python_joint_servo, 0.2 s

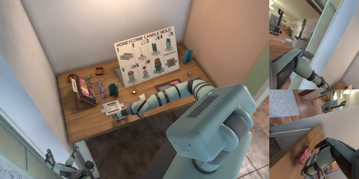R joints 28 50 -56 103 25 -46 19, 467 -203 35, 44 -28 -85, 56 83 2, 49, tips 12 -3 104, 13 81 105, 5 36 63. L joints 3 22 -13 143 14 -73 121, 432 171 328, 71 -65 -28, -70 -71 -12, 81, tips 13 10 103, 18 -89 104, 3 -89 105. Torso joints 387. Base. Camera 47 262 1077, 35 -51 -79, -82 -57 0
right.servo_j([0.481, 0.874, -0.986, 1.798, 0.440, -0.808, 0.334])
right.gripper.move(0.049)
right.move_thumb(0.012, -0.003, 0.104)
right.move_index(0.013, 0.081, 0.105)
right.move_middle(0.005, 0.036, 0.063)
left.servo_j([0.061, 0.379, -0.235, 2.496, 0.253, -1.269, 2.105])
left.gripper.move(0.081)
left.move_thumb(0.013, 0.010, 0.103)
left.move_index(0.018, -0.089, 0.104)
left.move_middle(0.003, -0.089, 0.105)
torso.move(0.387)
base.move(0.000, 0.000, 0.000)

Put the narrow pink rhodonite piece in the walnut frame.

right.servo_j([0.455, 0.845, -0.987, 1.765, 0.391, -0.782, 0.333])
right.gripper.move(0.045)
right.move_thumb(0.012, 0.001, 0.105)
right.move_index(0.013, 0.079, 0.106)
